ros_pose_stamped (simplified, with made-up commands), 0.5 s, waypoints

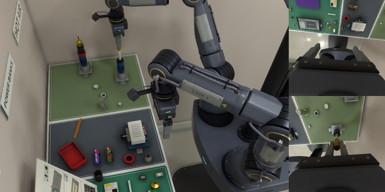R 429 -491 222, 0 0 -100, 0 -100 0, 19. L 373 56 335, 0 0 -100, 0 -100 0, 110. Base. Camera 538 574 1059, -14 -65 -75, -98 21 0
right_pose: {position: {x: 0.4286, y: -0.4907, z: 0.2223}, orientation: {x: 1.000, y: 0.001, z: -0.002, w: 0.000}}
right_gripper: {position: 0.0188}
left_pose: {position: {x: 0.3729, y: 0.0562, z: 0.3349}, orientation: {x: -1.000, y: 0.000, z: 0.001, w: 0.001}}
left_gripper: {position: 0.1100}
base: {forward: 0.0000, left: 0.0000, turn_left: 0.000}

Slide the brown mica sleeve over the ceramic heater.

right_pose: {position: {x: 0.4294, y: -0.4903, z: 0.2102}, orientation: {x: 1.000, y: 0.001, z: -0.002, w: 0.000}}
right_gripper: {position: 0.0158}
left_pose: {position: {x: 0.3728, y: 0.0561, z: 0.3349}, orientation: {x: -1.000, y: 0.000, z: 0.001, w: 0.001}}
base: {forward: -0.0002, left: -0.0001, turn_left: 0.000}
